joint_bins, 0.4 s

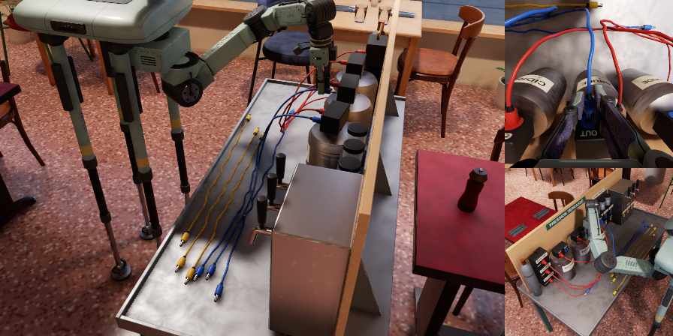R joints -56 115 66 94 -111 -108 -44, 704 39 264, 10 6 -99, 2 100 6, 15. Torso joints 570. Base. Camera 877 -1232 922, -24 75 -62, 95 30 0

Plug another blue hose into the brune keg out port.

134 127 132 118 133 128 134 0 128 128 128 128
